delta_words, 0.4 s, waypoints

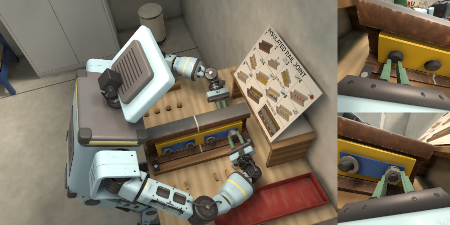R 168 1218 757, -22 0 97, 86 -46 20, 35. L 134 1219 897, 21 43 -88, -97 -1 -24, 16. Base. Camera 1316, -9 79 60, 99 12 0

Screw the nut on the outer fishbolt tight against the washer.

R left 4 near 2 tipnear 6 tipleft 27 close 14 L right 1 near 6 tipaway 0 B499500500
